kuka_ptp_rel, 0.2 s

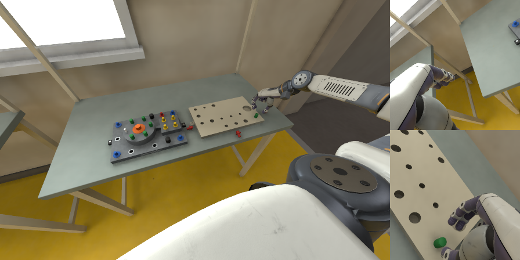R joints 67 102 -82 94 115 -42 -34, 426 -584 79, 0 0 -100, 97 25 0, 35, tips 15 22 124, 24 72 125, 7 71 125, -10 40 66, -21 39 59. L joints -7 83 53 127 91 -100 32, 373 399 325, 0 0 -100, -100 0 0, 96, tips 15 12 123, 21 -106 124, 4 -106 125, -13 -107 122, -28 -104 102. Torso joints 686. Base. Head -28 50. Camera 118 -37 541, 56 -30 -77, -47 -88 0

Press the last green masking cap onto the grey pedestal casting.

R: PTP_REL {A1 -0.05, A2 -0.01, A3 -0.39, A4 -0.49, A5 0.71, A6 0.19, A7 -0.95}
L: PTP_REL {A1 0.00, A2 0.07, A3 -0.01, A4 0.03, A5 0.03, A6 0.03, A7 0.07}
